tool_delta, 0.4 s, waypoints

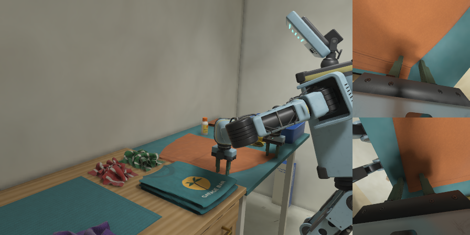R 556 568 1465, -1 100 2, -78 -2 63, 42. L 236 567 1233, -1 100 0, 79 1 -62, 42. Base. Camera 1381, 0 24 97, 100 -2 0

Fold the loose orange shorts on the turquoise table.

R500499505502500500496 L499500503500500499494 B500500500
